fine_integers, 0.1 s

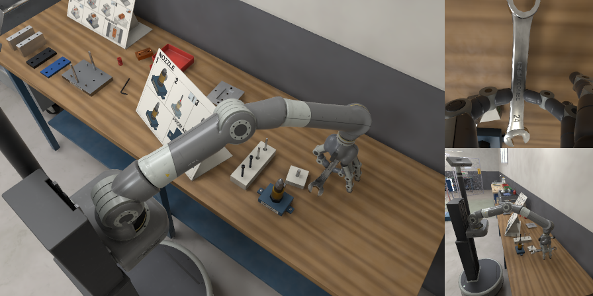R 711 -332 57, -2 2 -100, 8 -100 -2, 16, tips 0 -22 158, 30 95 176, 0 17 162, -30 95 177. Base. Camera -120 -546 1237, 43 39 -81, 68 -73 1
71138,-33178,5733,-31160,-1177,354,1607,0,-2205,15839,3034,9493,17617,0,1732,16177,-3034,9464,17660,0,0,0

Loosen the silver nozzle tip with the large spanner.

68636,-35342,5716,-31084,2499,692,159,0,-855,15122,3034,9592,17618,0,-665,14580,-3034,9453,17668,22,0,1
